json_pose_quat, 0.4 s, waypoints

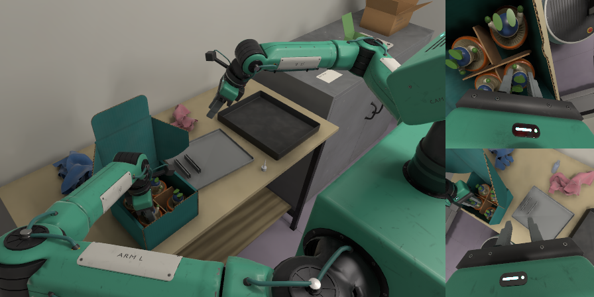R 641 -85 310, 34 33 -88, 65 -76 -3, 35. L 592 194 91, -6 -14 -99, -88 47 -1, 30. Base. Camera 31 467 906, 52 -52 -68, -68 -74 4
{"right": {"position": [0.641, -0.085, 0.310], "rotation": [0.098, -0.910, -0.334, -0.224], "gripper": 0.035}, "left": {"position": [0.592, 0.194, 0.091], "rotation": [0.062, 0.512, -0.856, 0.042], "gripper": 0.030}, "base": [0.000, 0.000, 0.000]}

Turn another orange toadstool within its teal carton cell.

{"left": {"position": [0.592, 0.194, 0.089], "gripper": 0.026}}
